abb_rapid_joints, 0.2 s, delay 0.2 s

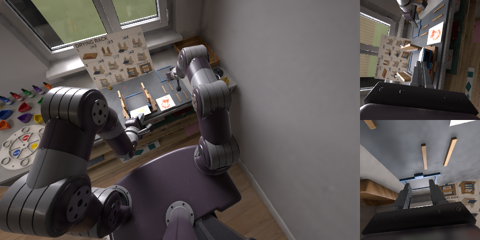R joints 11 50 27 69 -54 -9 45, 658 -277 76, 63 0 -77, -1 100 0, 46. L joints -31 11 55 122 2 -71 103, 397 -2 169, 79 -42 -45, -49 1 -87, 1. Torso joints 709. Base. Camera 1 -29 786, 42 -20 -89, -43 -90 0
T_ROB_R: MoveAbsJ [11.0,50.0,27.1,69.2,-54.3,-8.7,45.0], vmax, fine, tool0;
T_ROB_R: g_MoveTo 46.5;
T_ROB_L: MoveAbsJ [-30.8,10.6,54.9,122.2,2.4,-71.1,103.3], vmax, fine, tool0;
T_ROB_L: g_MoveTo 0.7;
Set_torso [709.3];
Set_base [0.0,0.0,0.0];

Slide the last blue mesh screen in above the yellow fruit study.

T_ROB_R: MoveAbsJ [10.9,62.8,15.8,66.3,-60.7,-8.7,51.4], vmax, fine, tool0;
T_ROB_L: MoveAbsJ [-24.7,16.3,51.9,113.7,-3.0,-65.3,102.8], vmax, fine, tool0;
T_ROB_L: g_MoveTo 0.0;
Set_base [0.1,0.1,0.0];
